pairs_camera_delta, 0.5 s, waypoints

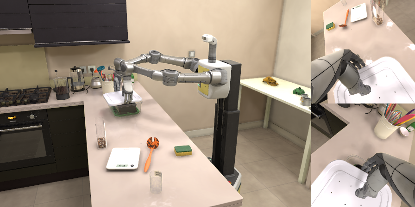R -327 -115 2149, 8 99 -14, -29 15 94, 64, tips 12 11 134, 25 91 135, 6 91 135, -11 91 131. L -238 -38 1932, -25 71 66, -38 -70 61, 64, tips 12 -11 134, 25 -91 136, 6 -92 135, -11 -92 131. Base. Camera 791, -2 -94 -34

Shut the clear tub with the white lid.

R: position x=+10 y=-4 z=+73 rotation rx=-0.6 ry=+1.1 rz=-0.1 grip=-15 thumb thumb_x=+0 thumb_y=+1 thumb_z=+0 index index_x=+0 index_y=-2 index_z=+0 middle middle_x=+1 middle_y=-8 middle_z=+0 ring ring_x=+0 ring_y=-2 ring_z=+1 | L: position x=+2 y=-5 z=+78 rotation rx=+0.4 ry=+0.7 rz=+0.9 grip=-15 thumb thumb_x=+0 thumb_y=+0 thumb_z=+0 index index_x=-1 index_y=+2 index_z=+0 middle middle_x=+0 middle_y=+9 middle_z=-1 ring ring_x=+0 ring_y=+3 ring_z=+0 | base forward=+0 left=+0 turn_left=+0.0
